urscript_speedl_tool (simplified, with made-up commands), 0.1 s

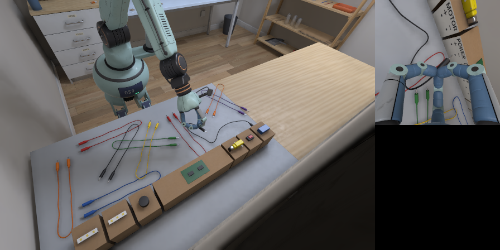R 77 537 426, 42 80 -43, -37 -28 -89, 1, tips 0 -9 132, 7 4 129, -7 6 133. Base. Camera 636, 5 78 63, 100 -6 0

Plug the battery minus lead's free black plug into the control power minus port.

speedl(in_tool([-0.029, 0.058, 0.164, -0.28, -0.11, 0.38]), a=5)
rq_move(255)
set_thumb([0.000, 0.000, 0.000])
set_index([0.000, 0.000, 0.000])
set_middle([0.000, 0.000, 0.000])
set_base([0.000, 0.000, 0.00])
